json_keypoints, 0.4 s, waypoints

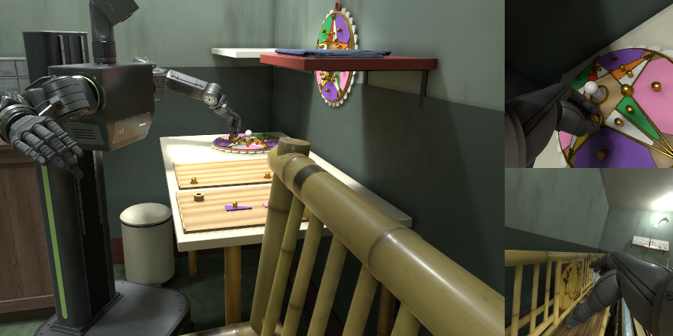R 389 -576 259, 72 1 -69, 53 -65 54, 81, tips 13 -10 103, 18 89 104, 3 90 105, -11 90 102, -24 88 86. L 226 610 53, 0 0 -100, -56 -83 0, 9, tips 13 -27 105, 21 -49 106, 5 -50 105, -8 -35 51, -18 -34 47. Base. Camera 815 -1084 437, -27 92 -29, 96 29 1
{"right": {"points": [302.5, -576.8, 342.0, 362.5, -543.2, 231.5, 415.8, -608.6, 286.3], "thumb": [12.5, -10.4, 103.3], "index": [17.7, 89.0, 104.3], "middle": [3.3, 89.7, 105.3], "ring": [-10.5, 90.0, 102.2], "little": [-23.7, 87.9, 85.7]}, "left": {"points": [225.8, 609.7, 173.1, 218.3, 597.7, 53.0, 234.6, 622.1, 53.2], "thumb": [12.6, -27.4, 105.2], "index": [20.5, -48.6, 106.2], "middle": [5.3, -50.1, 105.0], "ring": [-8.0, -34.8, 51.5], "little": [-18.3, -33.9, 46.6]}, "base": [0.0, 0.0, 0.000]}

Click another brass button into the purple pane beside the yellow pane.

{"right": {"points": [302.5, -576.8, 342.1, 362.3, -543.2, 231.6, 415.6, -608.7, 286.3], "index": [17.8, 89.0, 104.3], "middle": [3.3, 89.6, 105.3], "ring": [-10.6, 89.9, 102.2]}, "left": {"points": [227.1, 609.5, 172.0, 222.1, 601.4, 51.9, 233.3, 618.0, 52.0], "thumb": [13.4, -35.3, 103.3], "index": [19.2, -43.2, 104.4], "middle": [5.3, -48.2, 104.2], "ring": [-8.1, -34.4, 51.8], "little": [-18.1, -33.4, 47.0]}}
